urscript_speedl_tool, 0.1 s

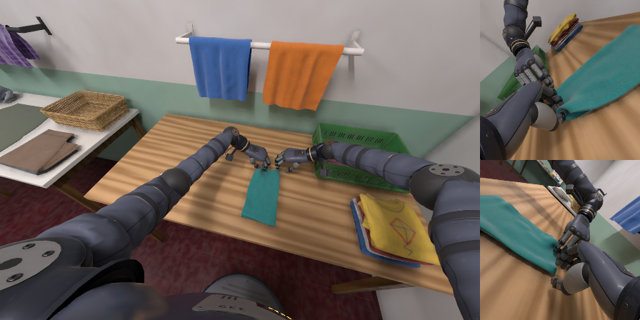R 200 582 466, -23 96 13, -94 -26 24, 24, tips 15 27 124, 21 66 125, 4 66 125, -13 67 122, -27 69 109. L 99 601 487, 22 98 1, -94 21 28, 4, tips 17 -41 122, 21 -61 125, 4 -60 124, -12 -56 122, -28 -58 109. Base. Head 14 48. Camera 626, 0 74 67, 100 0 0

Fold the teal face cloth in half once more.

speedl(in_tool([-0.012, 0.030, 0.016, 0.05, -0.01, 0.00]), a=5) # right
rq_move(191) # right
set_thumb([0.000, 0.000, 0.000]) # right
set_index([0.000, 0.000, 0.000]) # right
set_middle([0.000, 0.000, 0.000]) # right
set_ring([0.000, 0.000, 0.000]) # right
set_little([0.000, 0.000, 0.000]) # right
speedl(in_tool([0.004, 0.005, -0.019, 0.44, -0.02, -0.03]), a=5) # left
rq_move(255) # left
set_thumb([0.000, 0.000, 0.000]) # left
set_index([0.000, 0.000, 0.000]) # left
set_middle([0.000, 0.000, 0.000]) # left
set_ring([0.000, 0.000, 0.000]) # left
set_little([0.000, 0.000, 0.000]) # left
set_base([0.000, 0.000, 0.00])
set_head([0.00, 0.00])
